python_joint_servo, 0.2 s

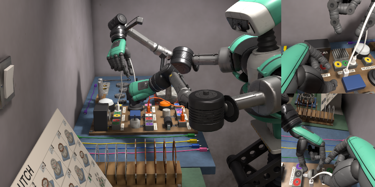R joints 88 29 -38 67 99 -106 -21, 548 -139 213, -36 13 -93, 34 94 0, 11, tips 15 28 124, 15 65 125, 7 44 74, -10 40 66, -21 39 60. L joints 96 31 -86 115 41 -58 114, 521 -106 118, 10 -67 -74, -100 -8 -6, 13, tips 15 -27 125, 15 -67 125, 6 -44 75, -10 -40 66, -22 -39 60. Torso joints 191. Base. Camera 495 1373 591, 1 -96 -29, -100 0 -2
right.servo_j([1.541, 0.505, -0.660, 1.167, 1.727, -1.858, -0.371])
right.gripper.move(0.011)
right.move_thumb(0.015, 0.028, 0.124)
right.move_index(0.015, 0.065, 0.125)
right.move_middle(0.007, 0.044, 0.074)
right.move_ring(-0.010, 0.040, 0.066)
right.move_little(-0.021, 0.039, 0.060)
left.servo_j([1.679, 0.549, -1.496, 2.001, 0.712, -1.011, 1.983])
left.gripper.move(0.013)
left.move_thumb(0.015, -0.027, 0.125)
left.move_index(0.015, -0.067, 0.125)
left.move_middle(0.006, -0.044, 0.075)
left.move_ring(-0.010, -0.040, 0.066)
left.move_little(-0.022, -0.039, 0.060)
torso.move(0.191)
base.move(0.000, 0.000, 0.000)

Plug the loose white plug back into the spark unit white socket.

right.servo_j([1.541, 0.506, -0.660, 1.166, 1.728, -1.858, -0.373])
right.move_thumb(0.016, 0.028, 0.124)
right.move_middle(0.007, 0.043, 0.074)
left.servo_j([1.691, 0.490, -1.497, 1.957, 0.737, -1.050, 1.977])
left.gripper.move(0.014)
left.move_index(0.015, -0.067, 0.126)
left.move_middle(0.006, -0.044, 0.074)
left.move_little(-0.021, -0.039, 0.060)
